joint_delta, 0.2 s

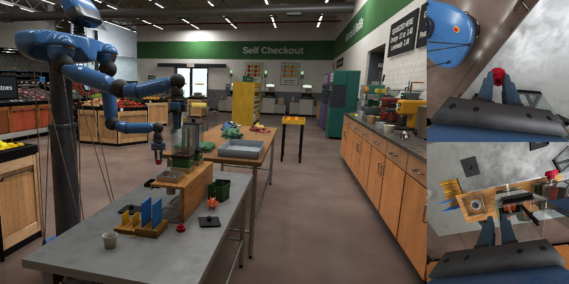R joints 1 65 39 0 -105 -1, 743 -223 420, 0 0 -100, 0 100 0, 17. L joints 10 -3 96 2 -92 -71, 421 266 110, 3 -3 -100, 87 49 1, 22. Torso joints 773. Base. Camera 1318 -1727 634, -24 95 -18, 97 25 3

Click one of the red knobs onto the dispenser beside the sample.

R499513524508466496538 L520491550557493454478 B500500500
